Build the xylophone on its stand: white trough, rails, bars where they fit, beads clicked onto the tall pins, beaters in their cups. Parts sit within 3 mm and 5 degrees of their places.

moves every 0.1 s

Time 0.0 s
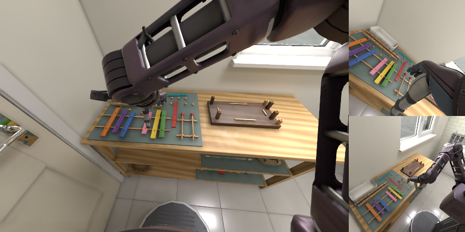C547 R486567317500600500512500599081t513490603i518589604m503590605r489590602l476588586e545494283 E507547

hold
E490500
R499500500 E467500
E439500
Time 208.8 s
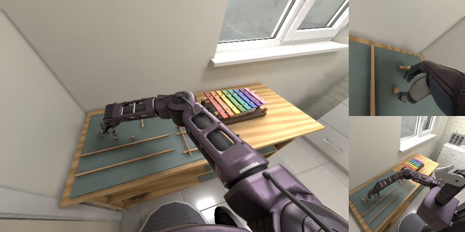C547 R426622335501600500412501548032t512517605i520562605m505562605r492533556l482532550e512561316 E487547

hold
hold
hold
hold
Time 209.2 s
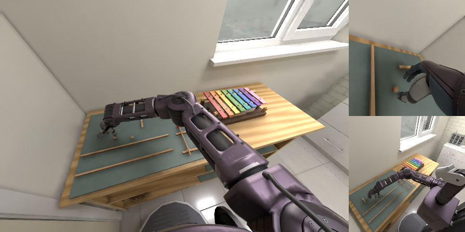C547 R425621334501600500412500548032t512517605i520562605m505562605r492533556l482532550e511561315 E487547

hold
hold
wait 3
R500506499t501503500m500499500e501509499
R500513500t501508499i500497500m500497499r500500499l500500499e502518497
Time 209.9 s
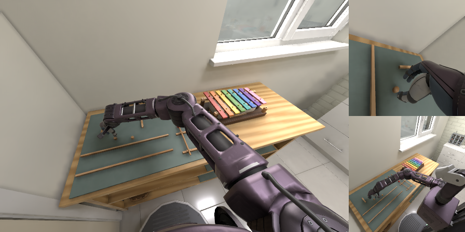C547 R425623334500600500412500548031t513518605i520562605m505561605r492533556l482532550e511562315 E487547

R500520500t500503499i500499500m500499499e500524496
R500522500t500507498i500496499m500496499e501526494
R500518499t500498500i500499500m500499500r500500501l500500501e501522495
R500511499m500499501r500500501l500500501e501514496
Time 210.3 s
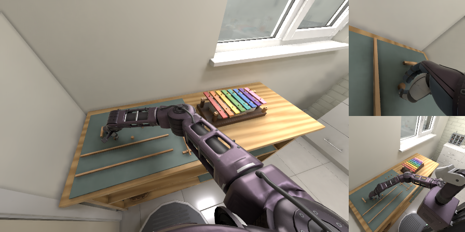C547 R425630335501600500412500548023t513523604i520559605m505558604r492533555l482532550e511571313 E487547

R500506499
hold
R500500499
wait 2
R500500499t500504500i500496500m500495500
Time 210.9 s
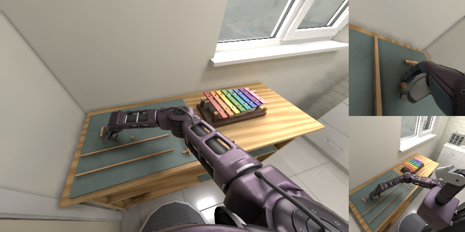C547 R425631335500600500412500548026t513520604i520559605m505558605r492533556l482533550e511573313 E487547

Re501505499
Ri500496500m500495500
R500500499t500503500i500496500m500496500
Rt500503500i500496500
